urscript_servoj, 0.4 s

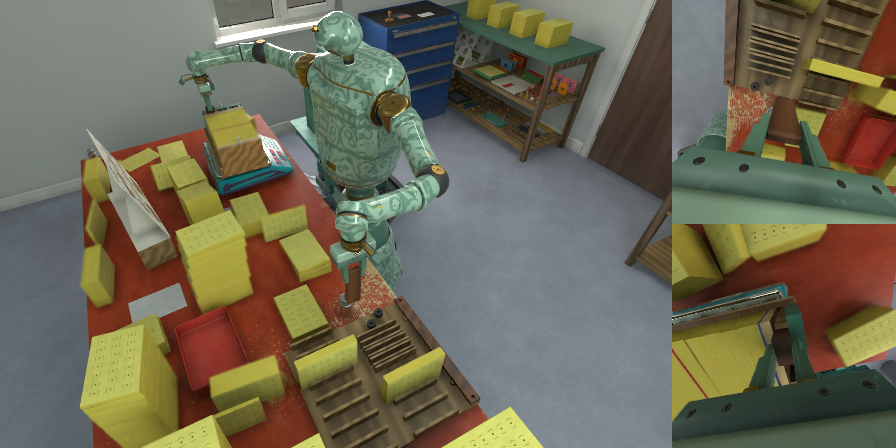R joints 79 90 -79 65 127 -106 23, 328 -695 281, 0 3 -100, -25 -97 -3, 22. L joints 70 68 -55 76 121 -123 126, 473 526 298, 0 0 -100, 98 -20 0, 39. Torso joints 389. Base. Camera 927 1086 1156, -43 -59 -68, -79 62 -4
servoj([1.3861, 1.5679, -1.3711, 1.1343, 2.2105, -1.8452, 0.3980]) # right
rq_move(204) # right
servoj([1.2272, 1.1792, -0.9645, 1.3300, 2.1063, -2.1491, 2.1974]) # left
rq_move(164) # left
set_torso([0.389])
set_base([0.000, 0.000, 0.0000])

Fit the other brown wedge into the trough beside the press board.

servoj([1.3590, 1.5676, -1.3873, 1.1386, 2.2033, -1.7916, 0.3749]) # right
rq_move(169) # right
servoj([1.2570, 1.2200, -0.9311, 1.4952, 2.2394, -2.1719, 2.1424]) # left
rq_move(187) # left
